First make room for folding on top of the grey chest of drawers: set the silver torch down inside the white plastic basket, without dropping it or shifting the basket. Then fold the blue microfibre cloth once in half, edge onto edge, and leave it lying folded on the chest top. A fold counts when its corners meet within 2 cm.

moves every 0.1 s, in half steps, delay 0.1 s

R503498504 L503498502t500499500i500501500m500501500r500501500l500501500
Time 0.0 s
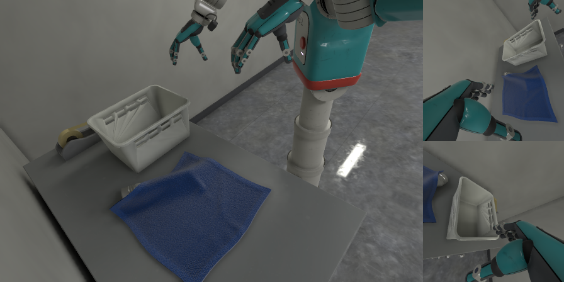C541 R477561397500600500400500497063t510492581i514569582m503570583r492570580l481569568e507518450 L512540337500600500600500503064t510508581i514431582m503430583r492430580l481431568e580518324

R509498509499494502500 L496512495t500488501i500512501m500512500r500512500l500509504
R517496519498484503500 L484534484499498502500t500487501i500513501
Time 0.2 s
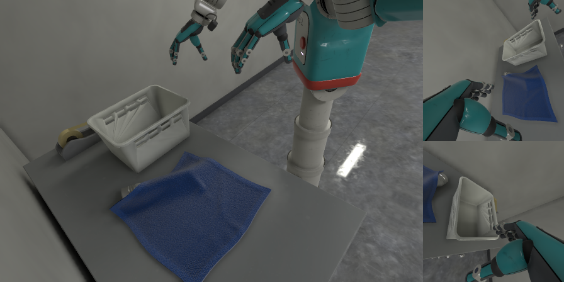C541 R477561398500600500400500497063t510492581i514569582m503570583r492570580l481569568e507518450 L512540337500600500600500503064t510507582i514432582m503431583r492431580l482432568e580518324

R525494532498472508500 L472556473499496502500t500492500i500510500m500511500r500511500l500508503
R532492541497462510500 L461574462499494502500t500487500i500505500m500502500r500504500
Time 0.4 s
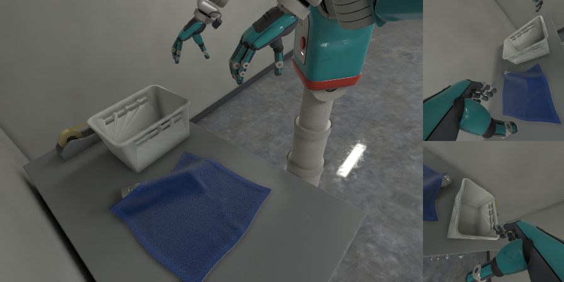C541 R479560400498600499401498489063t510492581i514569582m503570583r492570580l481569568e507518453 L509544334499600500600501504046t510497582i514442583m503441583r492441580l481439571e580519324

R538492546496456511500 L455586457499494502500t500498500i500501500m500502500r500502500
R540492547496454511500 L454588456499494502500t501481497i500509499m500506499
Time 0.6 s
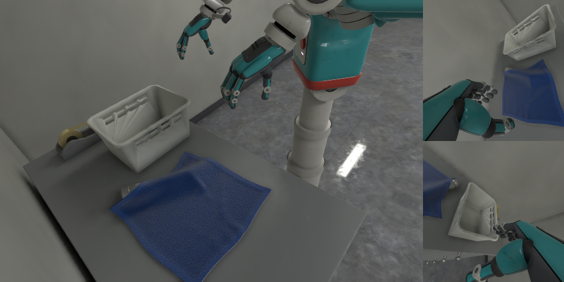C541 R482560404495600498403494475063t510492581i514569582m503570583r492570580l481569568e509518461 L505553330499600500600501506039t510492582i514445583m503443583r492443580l481442572e577520323

R536492543497458510500 L459582459499494502500t500503500i500499500m500502500
R528494536498466508500 L463572463499494502500t500505500i500498500
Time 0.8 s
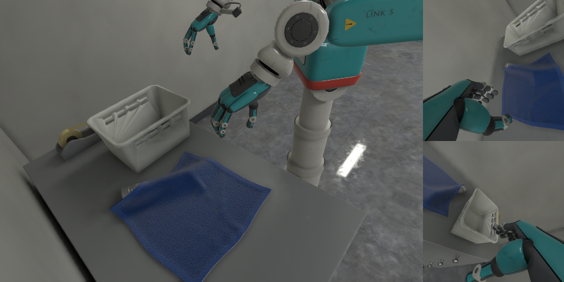C541 R486559409491599495409490459063t510492581i514569582m503570583r492570580l481569568e511518469 L499562325499600500600501508028t510485582i514449583m503446582r492443580l481442572e573522321

R522496526499476506500 L473554471499494502500
R514496517498486503500 L485532482m500499500
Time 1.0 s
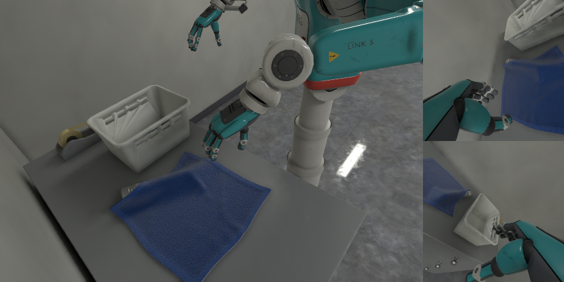C541 R488558412489599493415487449063t510492581i514569582m503570583r492570580l481569568e514519476 L495570321498600500599502510036t510491582i514445583m503445583r492443580l481442572e568525320

R509498509499494502500 L495514493
R506498506500498500500 L500504500499500502500
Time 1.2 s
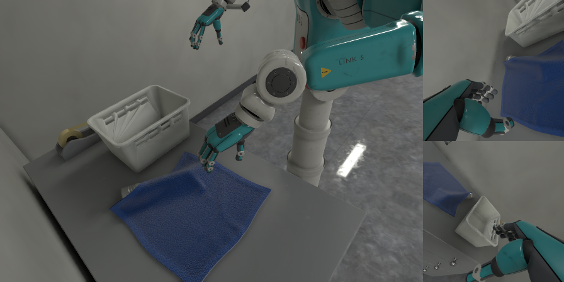C541 R489558413488599492417486446063t510492581i514569582m503570583r492570580l481569568e516519479 L494573319498600500599502511039t510493582i514445583m503445583r492443580l481442572e566527320

hold
hold
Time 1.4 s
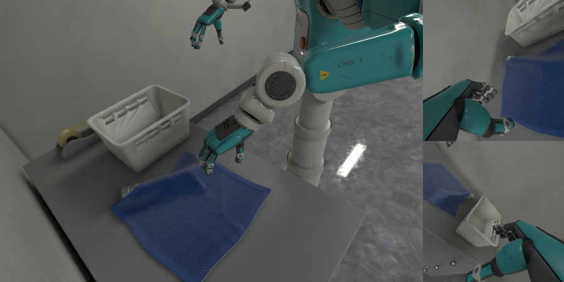C541 R489558413488599492418486445063t510492581i514569582m503570583r492570580l481569568e516519479 L494573319497600500599503511039t510494582i514444583m503444583r492443580l481442572e565527320

R501500503
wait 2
L504496505
hold
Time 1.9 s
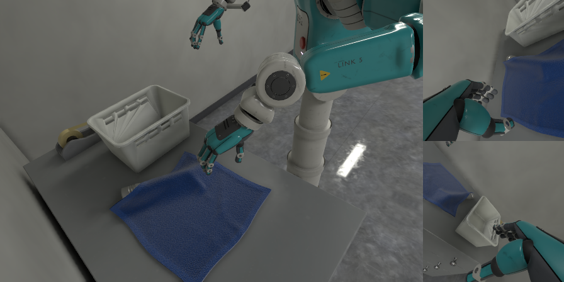C541 R489558413488599492417486445063t510492581i514569582m503570583r492570580l481569568e516519479 L494573319497600500599503511039t510494582i514444583m503444583r492443580l481442572e565527320

L504496505
hold
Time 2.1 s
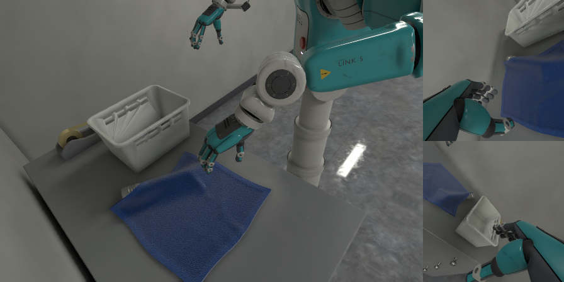C541 R489558413488599492417486445063t510492581i514569582m503570583r492570580l481569568e516519479 L494573319497600500599503511039t510494582i514444583m503444583r492443580l481442572e565527320

hold
R503500502
R503508502e498516499 L501506503e494508499
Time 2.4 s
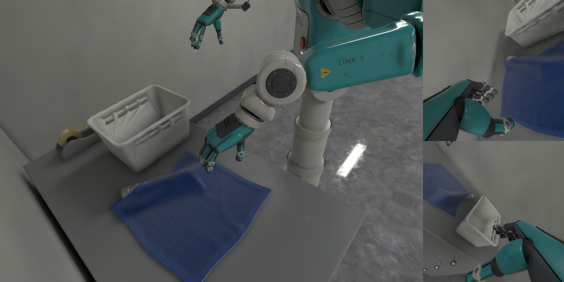C541 R489558413488599492417486445063t510492581i514569582m503570583r492570580l481569568e516519479 L494573320497600500599503511039t510494582i514444583m503444583r492443580l481442572e566527320

R503520504e495538502 L501520503e495520502
R503534504e495558502 L503534502e496532500
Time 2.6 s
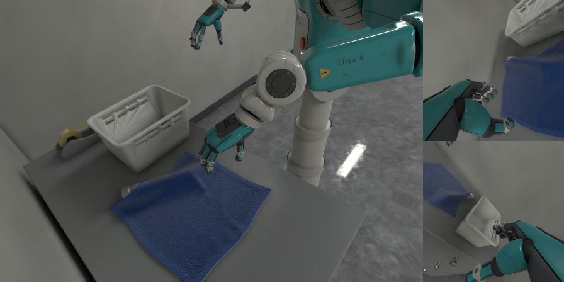C541 R489559413488599492417486445063t510492581i514569582m503570583r492570580l481569568e516520479 L494573320497600500599503511039t510494582i514444583m503444583r492443580l481442572e565527320

R501544503e493568501 L503544502e496540500
R502556501e493574501 L503554504e493544501
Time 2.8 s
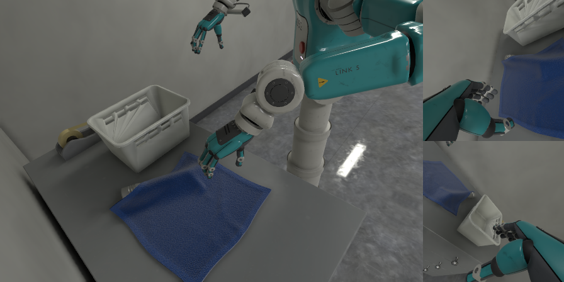C541 R489562413488599492417486445063t510492581i514569582m503570583r492570580l481569568e515526480 L494577319497600500599503511039t510494582i514444583m503444583r492443580l481442572e565530320

R503554502e494568499 L503552504e491544500
R503546502e496558500 L503546502e496542500
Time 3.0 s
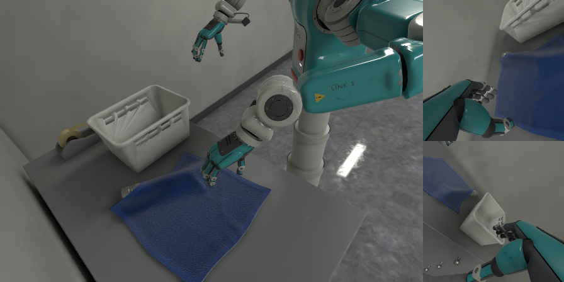C541 R489568413488599492417486445063t510492581i514569582m503570583r492570580l481569568e515534480 L494583319497600500599503511039t510494582i514444583m503444583r492443580l481442572e565534320

R503542502e496556500 L503542502e496542500
R503542502e496556500 L503540504e496542500
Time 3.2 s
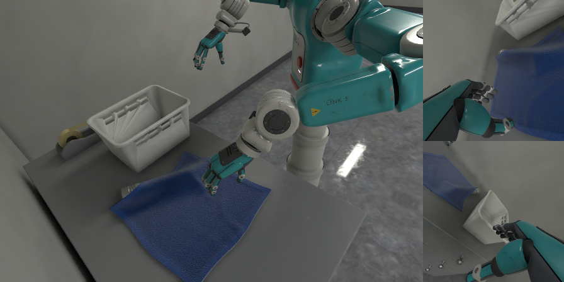C541 R489574413488599492417486445063t510492581i514569582m503570583r492570580l481569568e514540480 L494588319497600500599503511039t510494582i514444583m503444583r492443580l481442572e564538320

R503538502e496552500 L503538504e496540500
R503538504e496550500 L503538502e493538501
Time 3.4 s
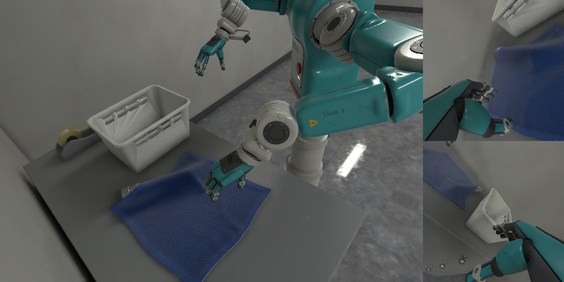C541 R489578413488599492417486445063t510492581i514569582m503570583r492570580l481569568e514546480 L494593320497600500599503511039t510494582i514444583m503444583r492443580l481442572e564543320

R503542504e496554500 L503542502e493538501
R503542502e495558497 L503542504e493540501
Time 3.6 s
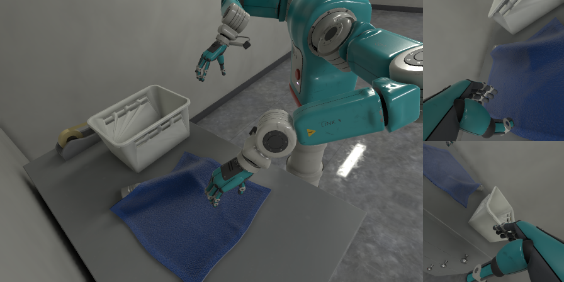C541 R489582413488599492417486445063t510492581i514569582m503570583r492570580l481569568e513551480 L494597319497600500599503511039t510494582i514444583m503444583r492443580l481442572e564546320

R502534501e495554497 L503532504e497540501
R502520501e495542497 L503520502e497530501
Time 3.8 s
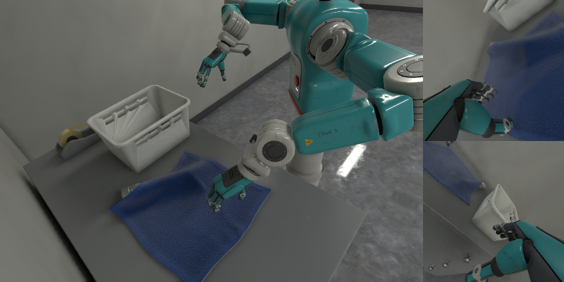C541 R489587413488599492417486445063t510492581i514569582m503570583r492570580l481569568e513558480 L494602320497600500599503511039t510494582i514444583m503444583r492443580l481442572e564550320

Re497524498 Le497514501
hold
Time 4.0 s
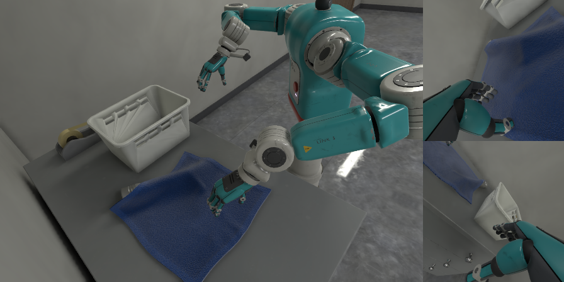C541 R489590413488599492417486445063t510492581i514569582m503570583r492570580l481569568e513562480 L494604320497600500599503511039t510494582i514444583m503444583r492443580l481442572e564553320

hold
L502518501
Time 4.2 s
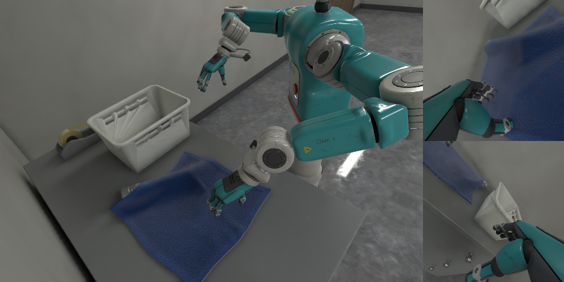C541 R489590413488599492417486445063t510492581i514569582m503570583r492570580l481569568e512563480 L494604320497600500599503511039t510494582i514444583m503444583r492443580l481442572e564553321

L500538500
L500542500
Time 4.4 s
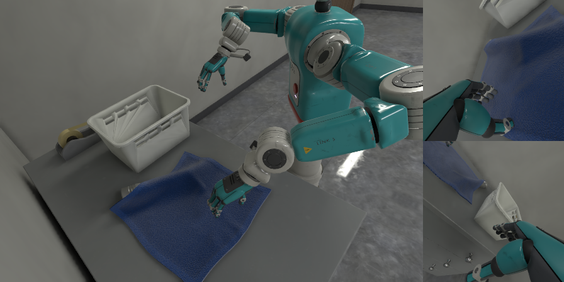C541 R489590413488599492417486445063t510492581i514569582m503570583r492570580l481569568e512563480 L494606320497600500599503511039t510494582i514444583m503444583r492443580l481442572e564554320

L503536499
L503526502
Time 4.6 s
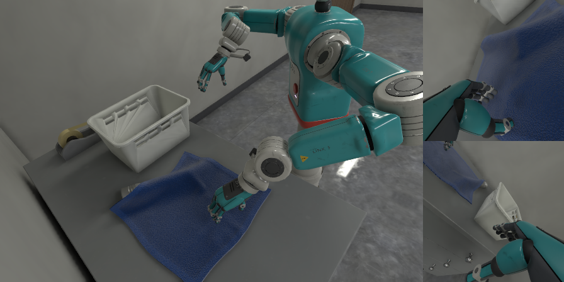C541 R489590413488599492417486445063t510492581i514569582m503570583r492570580l481569568e512563480 L494610319497600500599503512039t510494582i514444583m503444583r492443580l481442572e562556320

L504516500
L515508494500502500500
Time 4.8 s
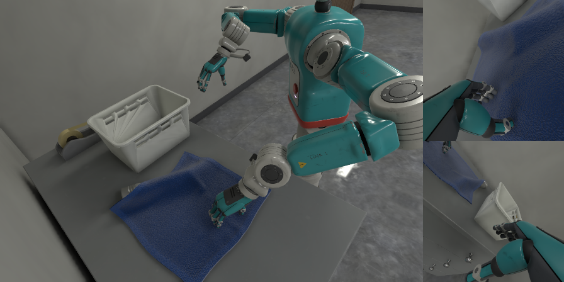C541 R489590413488599492417486445063t510492581i514569582m503570583r492570580l481569568e512563480 L494614319497600500599503511039t510494582i514444583m503444583r492443580l481442572e562557320

L525502489500506500500
R503500502 L533500482500508500500
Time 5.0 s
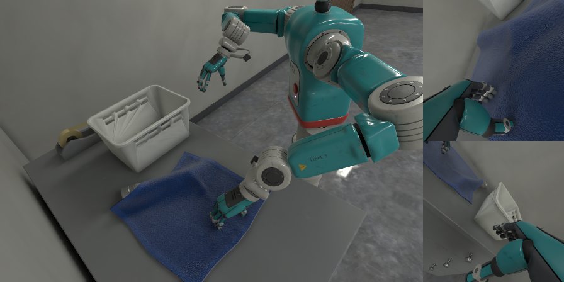C541 R489590413488599492417486445063t510492581i514569582m503570583r492570580l481569568e512563480 L494615318497600500599503511039t510493582i514444583m503444583r492443580l481442572e562557320

L538500477500508500500t499501500
L540500477500508500500
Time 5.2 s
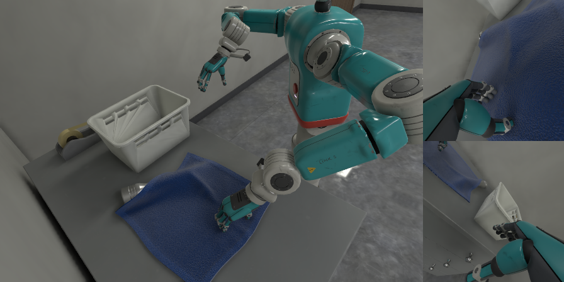C541 R489590413488599492417486445063t510492581i514569582m503570583r492570580l481569568e512563480 L498614317497600500600503508039t510493582i514444583m503444583r492443580l481442572e563554320

L539500476500506500500t499502500
L540500474500506500500
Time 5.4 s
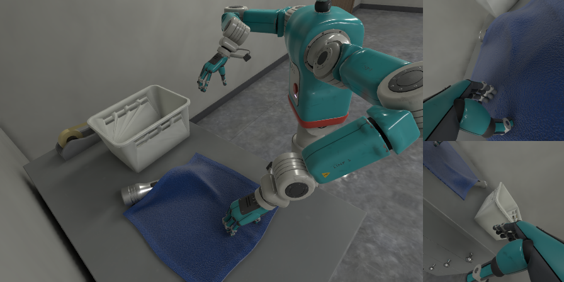C541 R489590413488599492417486445063t510492581i514569582m503570583r492570580l481569568e512563480 L501615314497600500600503505039t510493582i514444583m503444583r492443580l481442572e565552321

L541500475500508500500
L540500477500508500500i500500499
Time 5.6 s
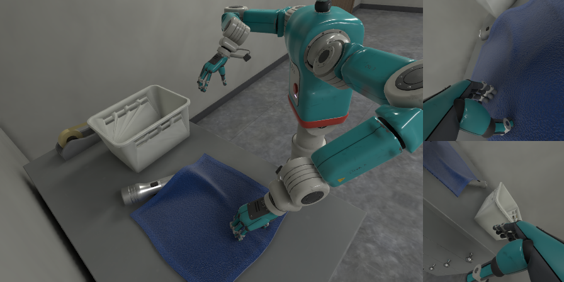C541 R489590413488599492417486445063t510492581i514569582m503570583r492570580l481569568e512563480 L505615311498600500600502503040t510493582i514444583m503444583r492443580l481442572e568552321

L540500477500508500500
L539500476500508500500
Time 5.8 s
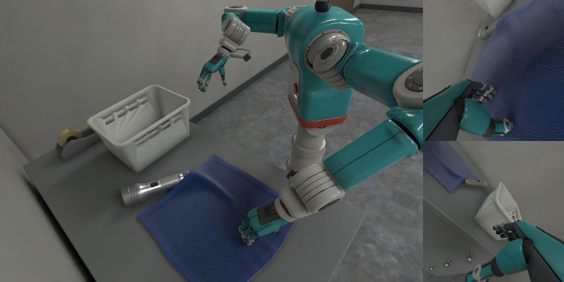C541 R489590413488599492417486445063t510492581i514569582m503570583r492570580l481569568e512563480 L509615308497600500600503500040t510494582i514444583m503444583r492443580l481442572e571553322

L537500479500508500500
L529500484500506500500t499502499
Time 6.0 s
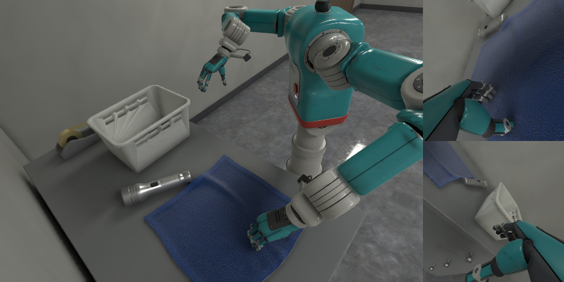C541 R489590413488599492417486445063t510492581i514569582m503570583r492570580l481569568e512563480 L513615306497600500600503497040t510494582i514444582m503444583r492443580l481442572e574554322

L521500491500506500500i500500501
L512500495
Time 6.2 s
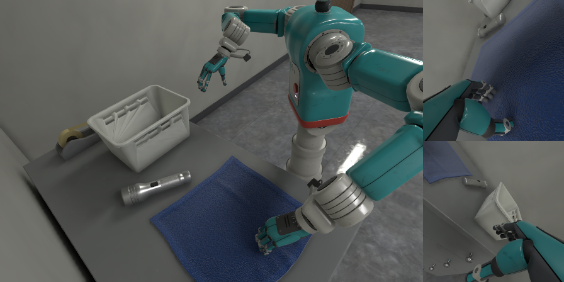C541 R489590413488599492417486445063t510492581i514569582m503570583r492570580l481569568e512563480 L516615304497600500600503495040t510494582i514444582m503444583r492443580l481442572e576555322

Lt499502500
Li500501500
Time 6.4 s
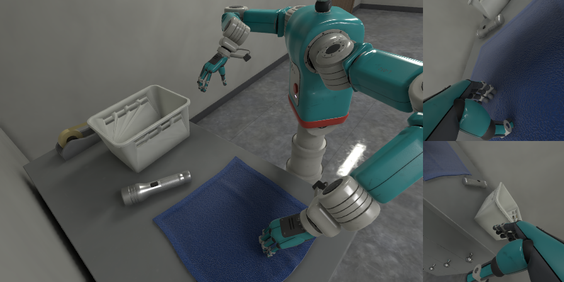C541 R489590413488599492417486445063t510492581i514569582m503570583r492570580l481569568e512563480 L517615303497600501600503494041t510495581i514443583m503444583r492443580l481442572e577555323

hold
L503496504t499507500i500494500m500493500r500494500l501497499
L497476505497504501500t500508500i500493500m500492500
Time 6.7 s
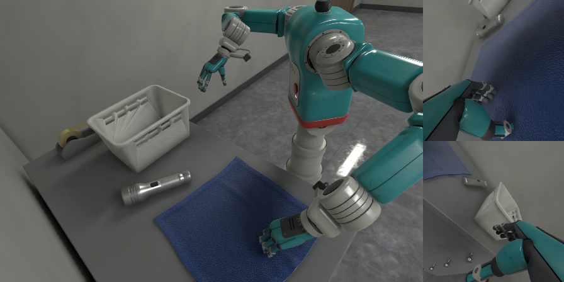C541 R489590413488599492417486445063t510492581i514569582m503570583r492570580l481569568e512563480 L517615303498600501600503494041t509495582i514444583m503444583r492443580l481442572e577555323

L487454511495510502500
L465444526492524502500t501501500i500499500m500498500
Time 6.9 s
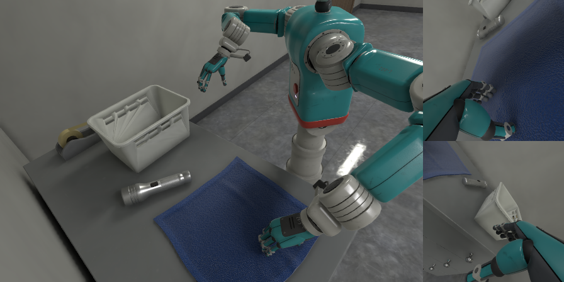C541 R489590413488599492417486445063t510492581i514569582m503570583r492570580l481569568e512563480 L517613303497600500600503492051t509500582i514439583m503439583r492439580l482440571e577555323

L441444540489536503500t501498500m500501500l500499500
L425454548486542504500
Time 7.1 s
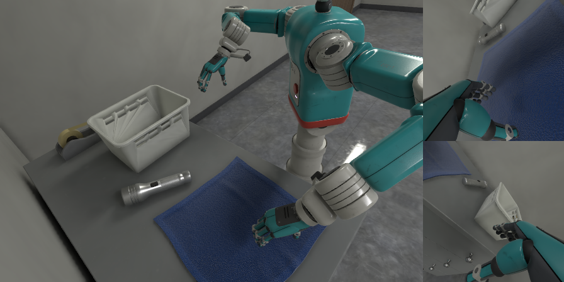C541 R489590413488599492417486445063t510492581i514569582m503570583r492570580l481569568e513563480 L514607305497600497599503485056t509502582i514438583m503437583r492438580l482439571e577553323

L421464552485542503500
L417474555486542504500l500499500
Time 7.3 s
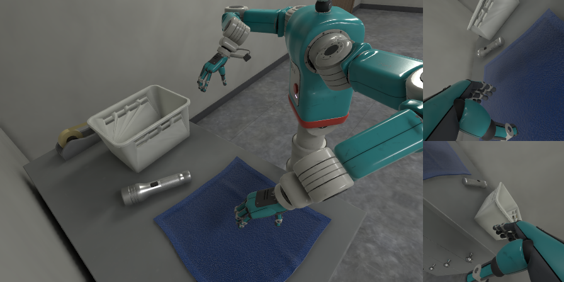C541 R489590413488599492417486445063t510492581i514569582m503570583r492570580l481569568e513563480 L505602310495600493595503470053t510501582i514438583m503438583r492438580l482438571e572554322

L416480556487542502500
L416488556487542502500
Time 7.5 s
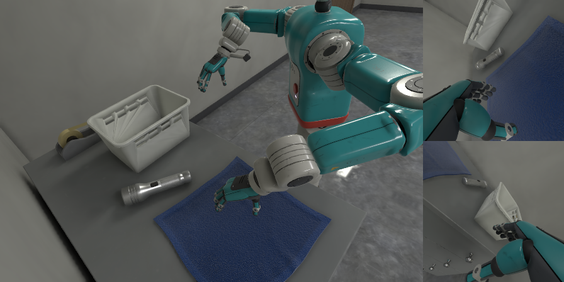C541 R489590413488599492417486445063t510492581i514569582m503570583r492570580l481569568e512563480 L496599315492599489589502455052t510500582i514438583m503438583r492438580l482438571e566557320

L414492555486542504500
L413498557486542504500
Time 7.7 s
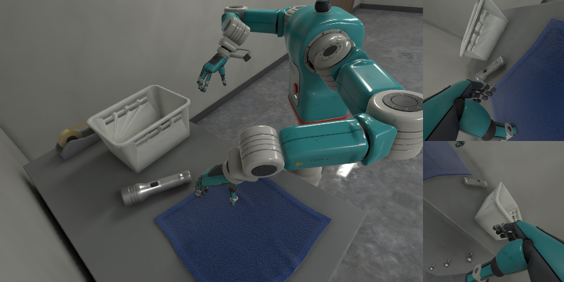C541 R489590413488599492417486445063t510492581i514569582m503570583r492570580l481569568e513563480 L487598321490598486581500442052t510500582i514438583m503438583r492438580l482437571e557563320

L413502557486544504500
L414506555486546504500
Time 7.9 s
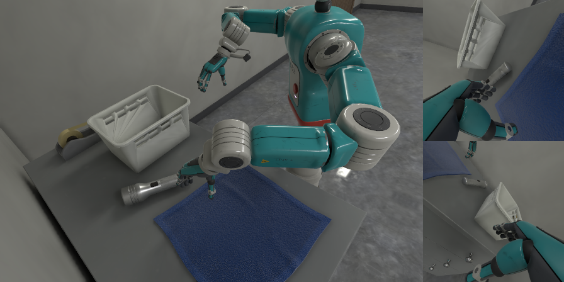C541 R489590413488599492417486445063t510492581i514569582m503570583r492570580l481569568e513563480 L478598327486598483571498430052t510500582i514438583m503438583r492438580l482437571e546569322

L417508555486544504500
L429510550489540503500
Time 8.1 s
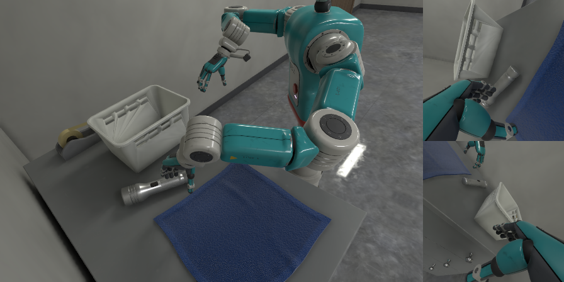C541 R489590413488599492417486445063t510492581i514569582m503570583r492570580l481569568e513563480 L468598332482596481559495419052t510500582i514438583m503438583r492438580l482437571e535572327

L444508540492532502500
L465506526494522503500
